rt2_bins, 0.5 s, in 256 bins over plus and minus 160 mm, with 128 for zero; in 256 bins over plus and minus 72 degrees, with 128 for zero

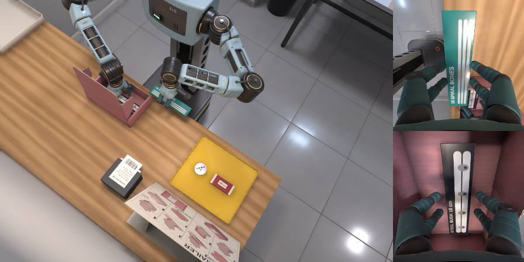R 462 -6 29, 0 0 -100, -100 0 0, 61, tips 18 -39 131, 19 39 131, -19 39 131, -19 -38 131. L 382 216 142, 0 0 -100, 100 1 0, 40, tips 19 28 130, 19 -28 131, -19 -28 131, -19 28 131. Base. Camera 862 549 1215, -37 -14 -92, -56 82 10

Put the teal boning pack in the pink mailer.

0 98 120 188 128 128 128 114 128 128 128 128 128 128 128 128 128 128 128 128 128 118 127 128 128 128 197 128 128 128 128 128 128 128 128 128 128 128 128 128 128 128
